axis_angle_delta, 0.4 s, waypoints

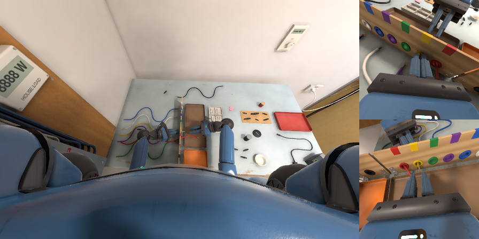R 405 -63 57, 0 86 -52, 100 0 0, 16. L 398 39 46, 36 -80 -48, -91 -41 1, 6. Base. Camera 94 3 798, 47 2 -88, 5 -100 0

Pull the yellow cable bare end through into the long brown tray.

right position: 0.0 2.5 -0.4; rotation: 0.99 0.07 -0.16 0.3
left position: 0.0 0.0 0.0; gripper: 0.0
base: 0.0 0.0 0.0
